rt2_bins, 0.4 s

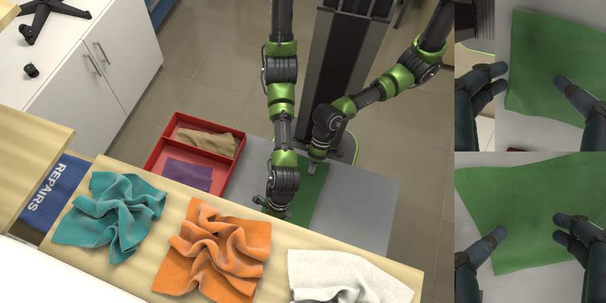R 609 -25 45, -12 5 -99, -99 5 13, 54, tips 0 -36 146, 12 35 146, -12 35 147. L 364 22 46, -12 -6 -99, 99 9 -13, 54, tips 0 37 145, 12 -34 146, -12 -34 146. Base. Camera 972 30 1183, -42 -24 -88, -38 92 -8

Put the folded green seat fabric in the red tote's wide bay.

0 104 102 130 133 121 129 145 128 128 128 128 128 128 128 128 128 164 152 130 124 122 120 147 128 128 128 128 128 128 128 128 128 128 128 128
